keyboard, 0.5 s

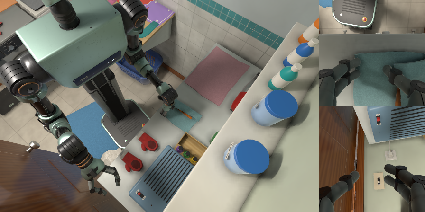R -203 822 -33, 50 64 -58, 76 0 65, 45, tips 0 -32 145, 12 31 146, -12 30 146. L 55 1146 419, 0 100 0, 67 0 74, 39, tips 0 28 146, 12 -28 147, -12 -28 146. Base. Camera 2033, 0 93 37, 100 0 0

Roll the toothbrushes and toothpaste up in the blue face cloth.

L> d2 f1 s4
